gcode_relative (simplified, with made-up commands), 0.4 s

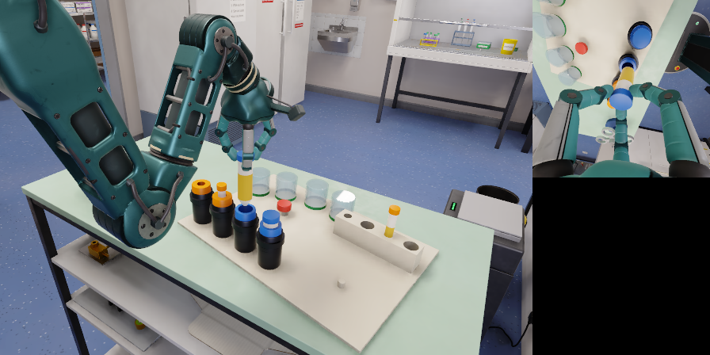R 422 -56 226, 13 10 -99, -89 45 -7, 27, tips 0 -22 151, 19 11 151, -19 11 152. Base. Camera -122 -372 528, 78 39 -48, 46 -89 3

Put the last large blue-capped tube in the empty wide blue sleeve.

G91 G1 X0.6 Y1.1 Z-23.1 A0.3 B-0.8 C0.0 S12.0
M100 (index) 0.0 0.0 0.9
